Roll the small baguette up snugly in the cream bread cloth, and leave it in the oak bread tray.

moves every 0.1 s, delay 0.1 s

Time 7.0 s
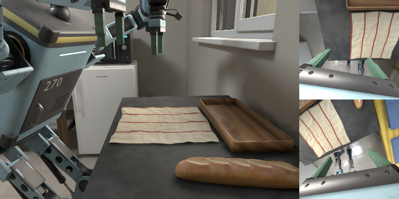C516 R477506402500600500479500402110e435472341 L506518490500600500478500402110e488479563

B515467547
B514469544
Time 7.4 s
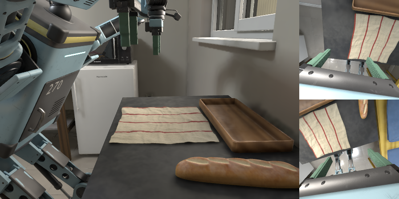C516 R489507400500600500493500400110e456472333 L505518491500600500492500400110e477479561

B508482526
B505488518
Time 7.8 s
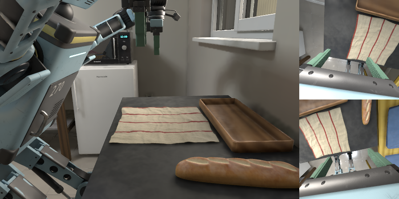C516 R495507399500600500500500400110e469472330 L505518491500600500499500400110e471479559

hold
hold
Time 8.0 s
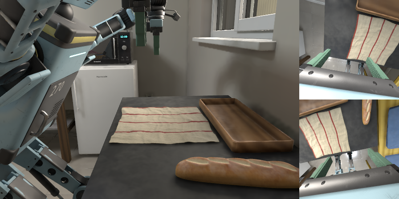C516 R495506400500600500500500400110e469472330 L505518492500600500499500400110e471479559

hold
R504504496 L503502501500502500500
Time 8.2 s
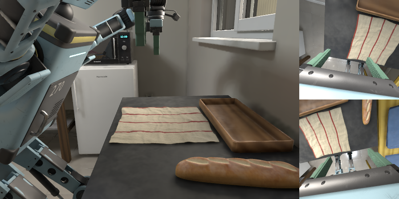C516 R495507400500600500500500400110e469472330 L505518492500600500499500400110e471479559

R509508493500501500495 L506504503500505500500
R516514488 L512507504500509500500
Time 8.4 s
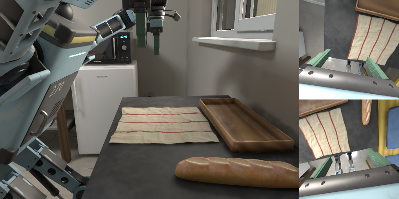C516 R496508399500600500500500400110e469473330 L506518492500600500497500400110e471479559

R523519482500502500492 L516509505500512500500
R529524477500503500500 L520511507500515500500
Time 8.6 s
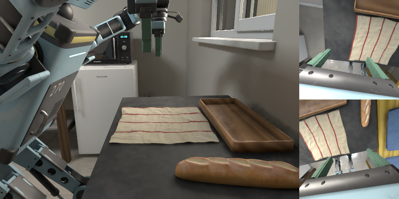C516 R500511396500600500499500400101e469475329 L509520493500600500489500401110e472480559

R533528475500503500496e499516490 L523513508500518500500
R534529474500502500500 L524514509500519500500
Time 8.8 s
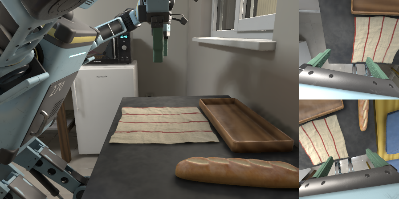C516 R507517391500600500496500400097e470480326 L513522495500600499477499403110e473483559

R534528473500502499495 L524514509500518499500
R534529473500503499500 L524513509501518499500
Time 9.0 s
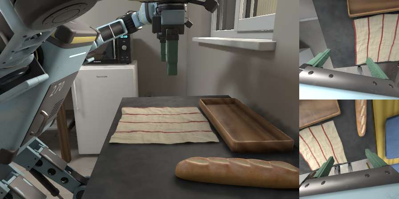C516 R515523385499600500495500400092e470483325 L519526497499600499463499407110e475485559

R533529474500503499496 L524513508501519500500e506505495
R534529474500503500500 L524514508500519500500
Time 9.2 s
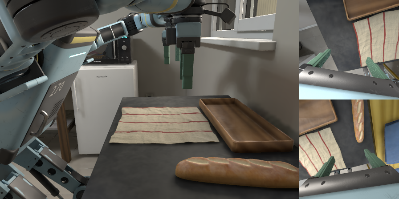C516 R522530379500600500492500400088e470487323 L524528499500600500451500413110e476488558

R534529474500503500495 L522514508500519500492
R534530474500503499500 L520514508500518499500
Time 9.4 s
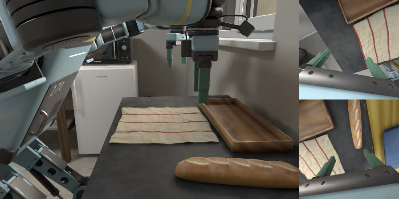C516 R530536373499600500490500401083e471491323 L529532501499600500438500421110e478489557

R533529474500503499500 L517515506500518499487
R530530477 L513516505500519500500
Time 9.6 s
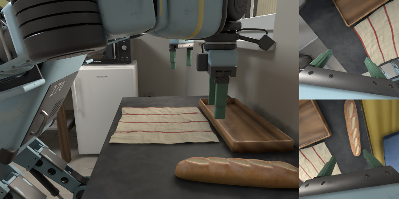C516 R537543367500600500488500401083e473494324 L533535503500600500428500430095e479491556

R525532481500502499496e508510506 L510516504500519500487
R518531487 L509516503500518499500
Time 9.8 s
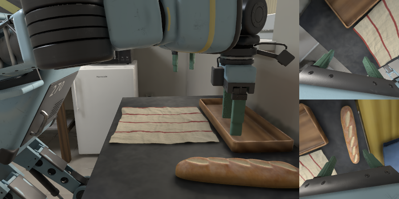C516 R543550362499600500487500401079e475497325 L536538504500600500419499442083e480493556

R511526492500501499500 L508516503500518500487
R505521497 L507517503500519500500
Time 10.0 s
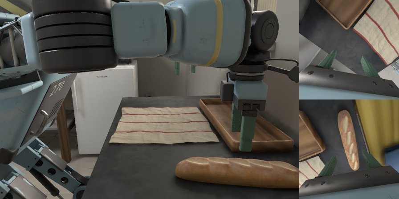C516 R546557360500600500485500401079e477499326 L538542504500600500411500454070e481495555

R502514500 L507517503500519500487
R500507501 L508517503500518500500e502506498
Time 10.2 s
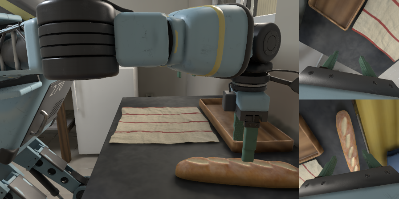C516 R547561359500600500485500401079e477502327 L540546505500600500406500467057e481497555

L508516503500518500490e503504497
L507514503500516500500
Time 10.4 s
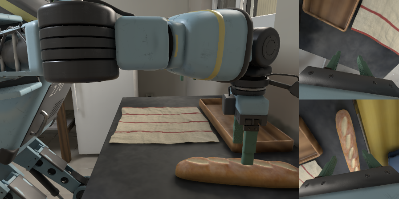C516 R547562359500600500485500401079e477503327 L542550506500600500402499480044e482499555

L506512502500514499497
L504509501500510499500
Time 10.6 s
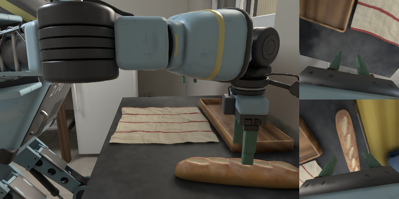C516 R547562359500600500485500401079e477503326 L543552506500600500400500492038e483500554

L502505501500506500500
L501502500500503500500
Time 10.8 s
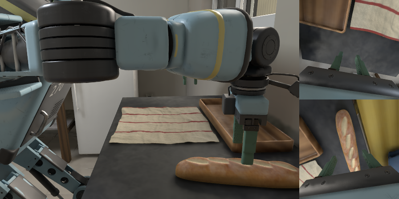C516 R547562359500600500485500401079e477503326 L544554507500600500400500499038e483501554

hold
L500500500
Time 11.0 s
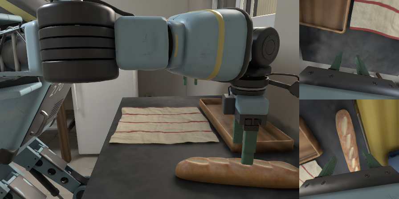C516 R547562359500600500485500401079e477503326 L544554507500600500400500501038e483502554

hold
R500501499500500500497
R500507498500500500496
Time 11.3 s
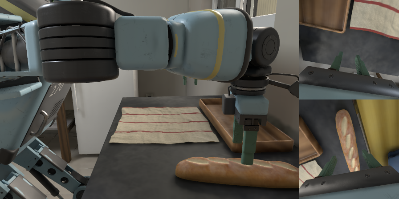C516 R547562359500600500485500401079e477503326 L544554507500600500400500501038e483502554

R500515496500500500497
R500522496
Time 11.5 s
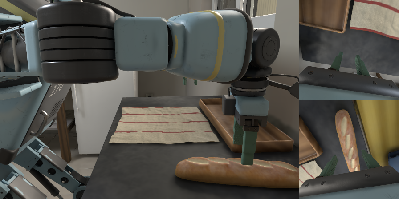C516 R547563359500600500485500401075e477503326 L544554507500600500400500501038e483502554

R500525498500500500497
R500522499
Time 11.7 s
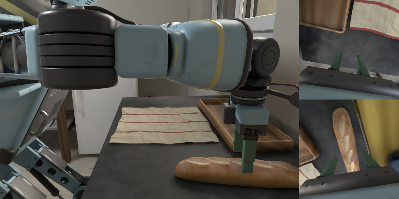C516 R547568358500600500485500401073e477505326 L544554507500600500400500501038e483502554

R501516500500501500497
R500509500
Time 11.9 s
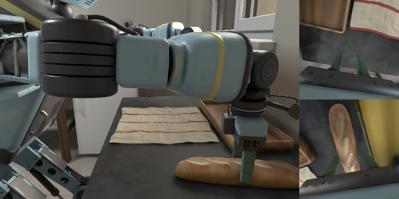C516 R547573358500600500485500401070e477508326 L544554507500600500400500501038e483502554

R500503500500500500497
hold
